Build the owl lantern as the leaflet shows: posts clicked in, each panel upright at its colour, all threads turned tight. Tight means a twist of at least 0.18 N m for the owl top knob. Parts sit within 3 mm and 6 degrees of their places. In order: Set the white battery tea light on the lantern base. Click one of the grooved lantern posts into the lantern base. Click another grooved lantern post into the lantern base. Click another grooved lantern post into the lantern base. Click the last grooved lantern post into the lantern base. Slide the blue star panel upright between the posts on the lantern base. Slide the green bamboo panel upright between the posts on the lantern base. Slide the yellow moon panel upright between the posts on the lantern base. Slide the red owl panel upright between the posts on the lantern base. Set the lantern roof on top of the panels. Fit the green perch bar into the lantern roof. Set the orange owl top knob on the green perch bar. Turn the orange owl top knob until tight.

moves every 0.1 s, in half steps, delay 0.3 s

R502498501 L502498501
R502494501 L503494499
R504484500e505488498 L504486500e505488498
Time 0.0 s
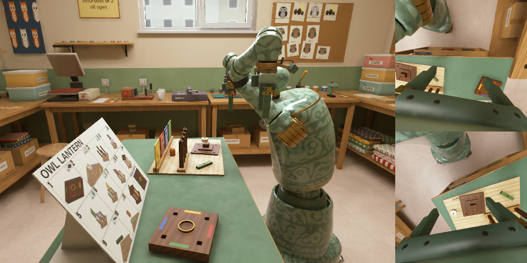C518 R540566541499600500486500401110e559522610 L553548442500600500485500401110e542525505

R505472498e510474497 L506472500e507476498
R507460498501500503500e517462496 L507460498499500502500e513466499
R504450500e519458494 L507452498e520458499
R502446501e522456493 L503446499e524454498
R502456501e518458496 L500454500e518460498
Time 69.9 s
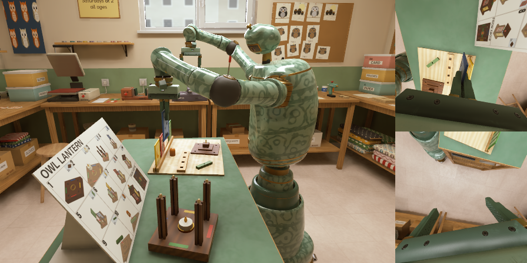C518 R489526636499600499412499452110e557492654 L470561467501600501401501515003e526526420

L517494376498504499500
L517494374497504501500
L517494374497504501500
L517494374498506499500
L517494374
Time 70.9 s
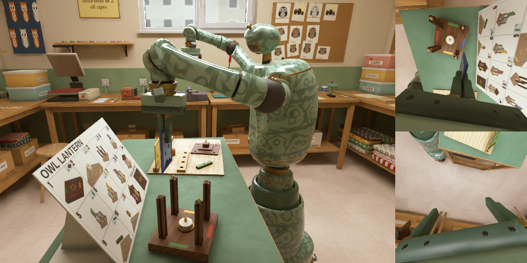C518 R489526636499600500412499452110e557492654 L478558399500600501403500523003e547526407

L502516490498502499500
hold
hold
hold
hold
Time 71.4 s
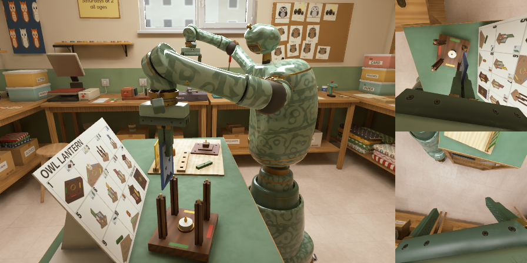C518 R489526636499600500412499452110e557492654 L480561389500600500403500524003e547527407

L498506499
L496512500500498500500
L497514501
L500512500
L503508499
L502506501
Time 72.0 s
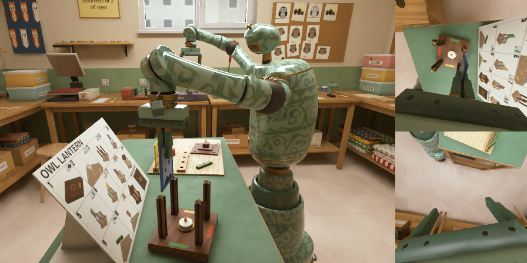C518 R489526636499600500412499452110e557492654 L479563389501600500403500523003e547528407

L500504500
hold
hold
hold
hold
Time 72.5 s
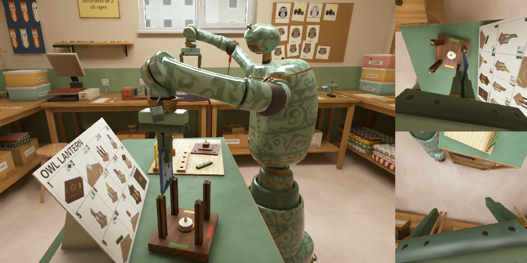C518 R489526636499600500412499452110e557492654 L479565389501600500403500523003e547529407

hold
L501498503
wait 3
L500510500
L501522498
L501538498499500502500
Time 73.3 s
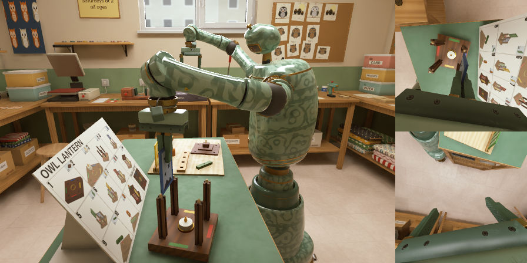C518 R489526636499600500412499452110e557492654 L479565389501600500403500523003e547529407

L500552500
L500560500
L500560500
L500560500
L500558500
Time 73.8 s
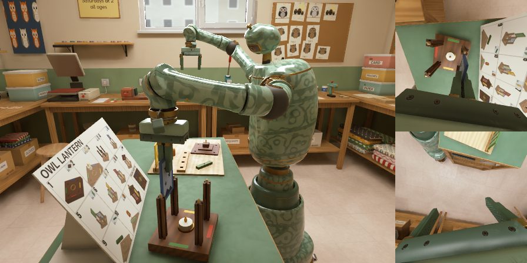C518 R489526636499600500412499452110e557492654 L479575389500600500403500523003e549532406

L500552500
L500542500
L500528500
L500516500
L500508500
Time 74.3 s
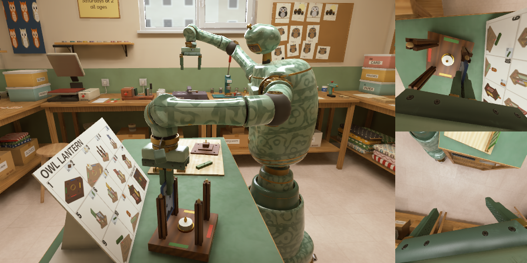C518 R489526636499600500412499452110e557492654 L479591389500600500403500523003e550536405

hold
hold
hold
L500498500500500500519
hold
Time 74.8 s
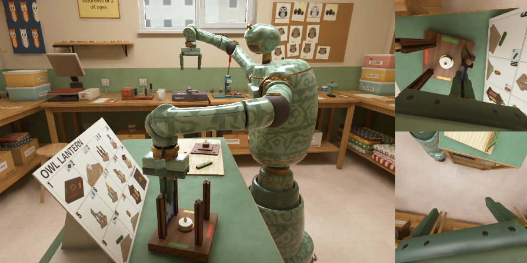C518 R489526636499600500412499452110e557492654 L479595389500600500403500523003e550536405

hold
hold
L503490499
L503474499
L502446507
L499416519
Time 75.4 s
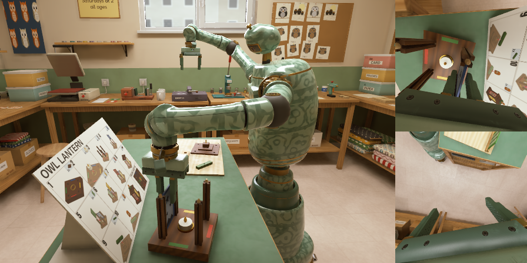C518 R489526636499600500412499452110e557492654 L479595389500600500403500523022e550536405

L496414545
L492436583500498500500
L489466609500496500500
L487488621e483490504
L487500625503496499500
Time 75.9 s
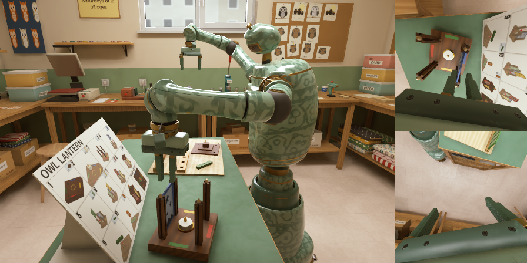C518 R489526636499600500412499452110e557492654 L479577396500600500403500523022e550533405

L488500628503496499500
L488502628503496499500
L488502628
L488504628502496501500
L488504628
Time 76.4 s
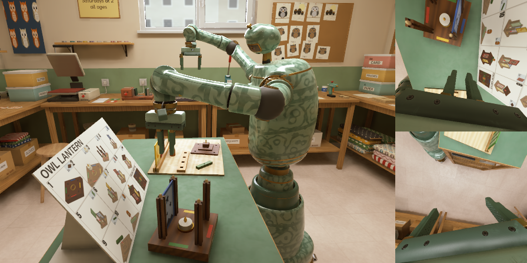C518 R489526636499600500412499452110e557492654 L475575429500600500402500519022e543531408

L488502628501498498500e434492546
L488502628501496498500e431492553
L486502627502496501500e430498561
L486502627502496501500e432502568
L488502628e433504577
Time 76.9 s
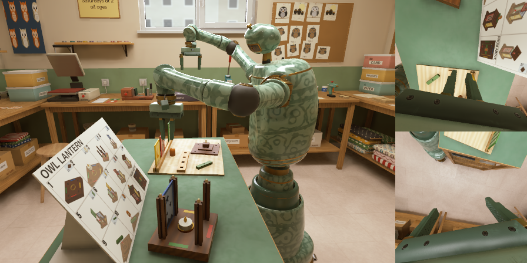C518 R489526636499600500412499452110e557492654 L472575464501600500401501516022e526530420

L489502626502498501500e436504585
L489502626502496501500e443502590
L488502628502496501500
L488502628502496501500
L489502626
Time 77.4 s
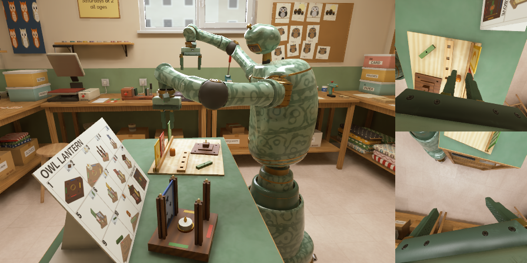C518 R489526636499600500412499452110e557492654 L469576502501600500401501512022e508530442

L487502625502498501500
L487502625502496501500
L487502625502496501500
L488502624502496501500
L491510610
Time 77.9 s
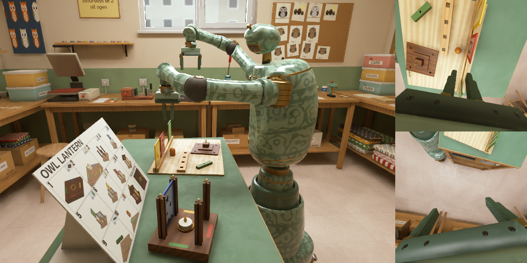C518 R489526636499600500412499452110e557492654 L466576533502600500400502509022e499530473

L492526591501498503500
L492536561
L496540528
L499532508
hold
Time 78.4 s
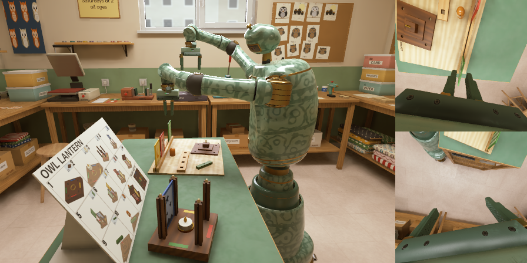C518 R489526637499600500412499452110e557492654 L463581562502600500400502506022e502531502

hold
hold
L501514498
L499530497
L498544499
